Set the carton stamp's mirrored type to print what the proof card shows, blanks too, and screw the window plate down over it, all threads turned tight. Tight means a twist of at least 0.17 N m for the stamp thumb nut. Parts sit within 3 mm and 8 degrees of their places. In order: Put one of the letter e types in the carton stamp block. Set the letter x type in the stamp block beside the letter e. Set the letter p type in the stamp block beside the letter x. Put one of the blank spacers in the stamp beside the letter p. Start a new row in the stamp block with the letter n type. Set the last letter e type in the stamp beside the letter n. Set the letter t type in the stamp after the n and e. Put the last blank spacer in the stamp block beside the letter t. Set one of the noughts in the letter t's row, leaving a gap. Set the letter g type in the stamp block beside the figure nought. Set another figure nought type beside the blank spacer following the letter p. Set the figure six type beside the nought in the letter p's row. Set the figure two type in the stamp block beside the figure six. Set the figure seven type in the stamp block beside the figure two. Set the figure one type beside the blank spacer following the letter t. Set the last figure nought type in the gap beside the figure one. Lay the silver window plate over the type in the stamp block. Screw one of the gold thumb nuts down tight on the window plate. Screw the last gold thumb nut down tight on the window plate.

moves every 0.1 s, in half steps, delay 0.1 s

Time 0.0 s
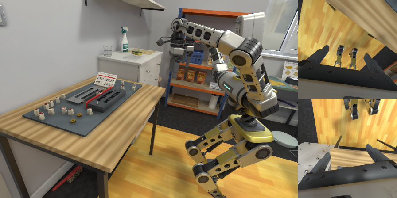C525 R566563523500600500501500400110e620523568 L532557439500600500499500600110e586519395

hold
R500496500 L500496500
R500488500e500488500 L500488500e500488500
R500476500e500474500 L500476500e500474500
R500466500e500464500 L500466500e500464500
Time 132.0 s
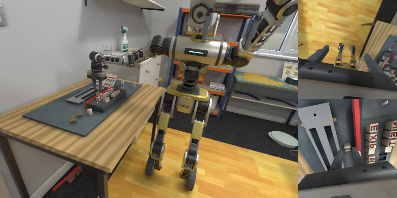C525 R422611489500600500597500476031e470568541 L555513373500600500405500531110e614475411

R500536500
R500526500
R500514500
R500506500500498500483
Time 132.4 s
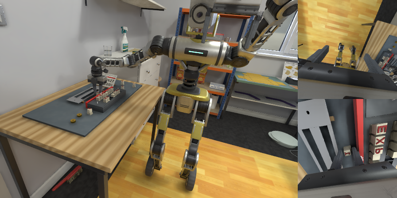C525 R422618489500600500597500476031e471570541 L555513373500600500405500531110e614475411

hold
R500500500500500500500
hold
R500498500
R500486500
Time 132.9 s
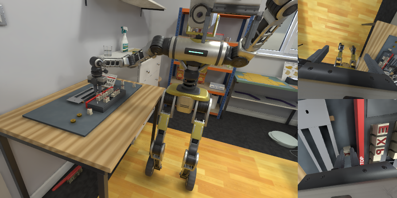C525 R422619489500600500597500477017e471570541 L555513373500600500405500531110e614475411

R500470500
R500450500
R500436500
R502436499500496500500
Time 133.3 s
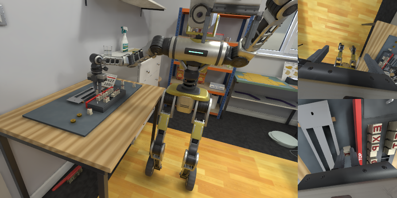C525 R421612489500600500597500477017e470569541 L555513373500600500405500531110e614475411

R505444497500488500500
R508464494502472499500
R513484491502454499500
R518498488500438500500
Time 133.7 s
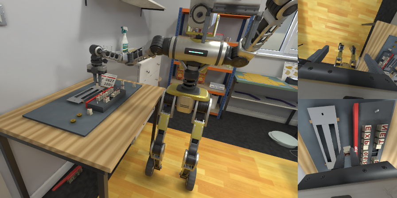C525 R422601489500600500599500484017e468565541 L555513373500600500405500531110e614475411

R522500486500424500500
R523500485500420500500
R523500485499418498500
R523500485499418498500
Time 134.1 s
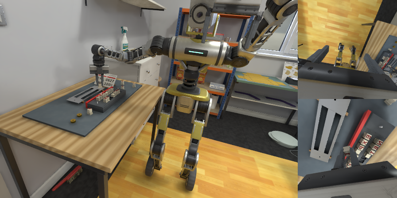C525 R427600486500600501591500540017e467563543 L555513373500600500405500531110e614475411

R523500485500418500500e496480508
R525500483500418500500e496478508
R525500483500418500500
R523500485499418498500
